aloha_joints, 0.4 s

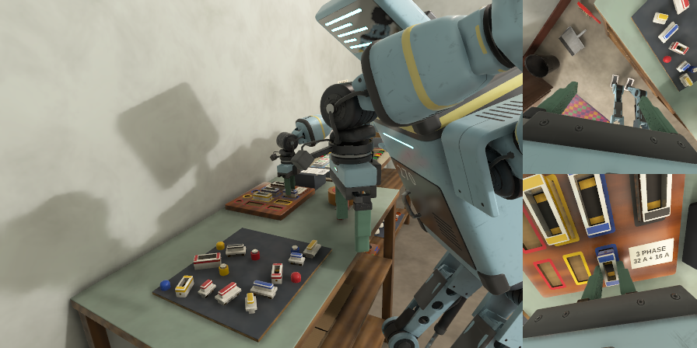R joints 109 89 -99 108 -95 75 -125, 384 -511 52, 0 1 -100, -57 -82 -1, 25. L joints 7 133 32 133 126 -69 55, 345 259 267, 0 0 -100, 0 -100 0, 110. Torso joints 419. Base. Camera 488 774 539, 1 -95 -30, -100 2 -9
[0.129, 2.316, 0.558, 2.324, 2.194, -1.198, 0.964, 1.00, 1.894, 1.552, -1.732, 1.887, -1.658, 1.301, -2.187, 0.23, 0.419, 0.000, 0.000, 0.000]

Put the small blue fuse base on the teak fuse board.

[0.129, 2.316, 0.558, 2.324, 2.194, -1.198, 0.964, 1.00, 1.889, 1.549, -1.735, 1.883, -1.660, 1.293, -2.186, 0.00, 0.419, 0.000, 0.000, 0.000]
